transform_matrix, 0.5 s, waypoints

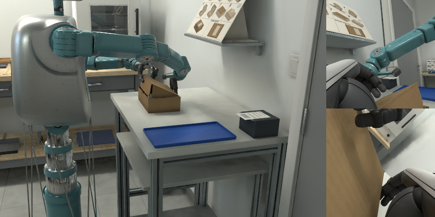R 590 71 973, 9 19 -98, 20 96 21, 39, tips 14 20 124, 21 74 125, 4 74 125. L 455 92 1057, -13 -80 -58, -68 50 -53, 40, tips 18 -18 125, 21 -73 125, 4 -73 126. Base. Camera -84 -1526 1442, 34 89 -30, 93 -35 1
right matrix: -0.976 0.196 0.093 0.590 0.211 0.958 0.195 0.071 -0.051 0.210 -0.976 0.973; gripper: 0.039; thumb: 0.014 0.020 0.124; index: 0.021 0.074 0.125; middle: 0.004 0.074 0.125
left matrix: -0.717 -0.684 -0.134 0.455 -0.325 0.498 -0.804 0.092 0.617 -0.533 -0.579 1.057; gripper: 0.040; thumb: 0.018 -0.018 0.125; index: 0.021 -0.073 0.125; middle: 0.004 -0.073 0.126
base: 0.000 0.000 0.000

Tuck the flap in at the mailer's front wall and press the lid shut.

right matrix: -0.976 0.199 0.094 0.589 0.214 0.957 0.194 0.071 -0.051 0.209 -0.977 0.973; gripper: 0.037; thumb: 0.017 0.021 0.124; index: 0.021 0.073 0.126; middle: 0.004 0.073 0.126
left matrix: -0.798 -0.603 -0.013 0.444 -0.363 0.497 -0.788 0.092 0.482 -0.624 -0.615 1.029; gripper: 0.035; thumb: 0.011 -0.023 0.124; index: 0.021 -0.072 0.125; middle: 0.004 -0.072 0.125
base: 0.000 0.001 0.000
